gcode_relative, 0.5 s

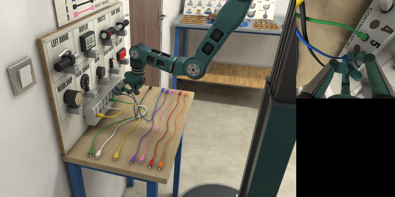R 569 -69 897, 66 0 -76, 76 -1 66, 20, tips 0 29 104, 12 7 150, -11 7 150. Base. Camera 116 970 1511, 25 -83 -50, -96 -29 0

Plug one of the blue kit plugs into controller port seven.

G91 G1 X-6.8 Y-0.5 Z0.2 A0.0 B0.0 C0.0 S5.2
M100 (thumb) 0.0 0.7 2.5
M100 (base) 0.3 0.0 0.0
